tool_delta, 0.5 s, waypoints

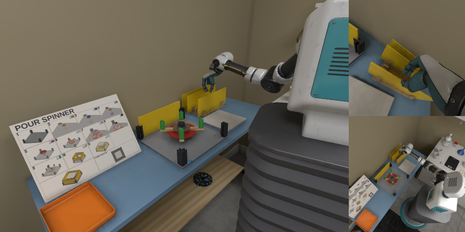R 194 418 1215, 2 100 -2, -69 2 72, 15, tips 15 32 124, 23 62 126, 6 62 125, -10 41 66, -21 39 60. Base. Camera 573, -2 44 90, 100 5 0

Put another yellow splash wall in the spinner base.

R465495502500500500501t500500500i500500500m500500500r500500500l501500499 B500500500
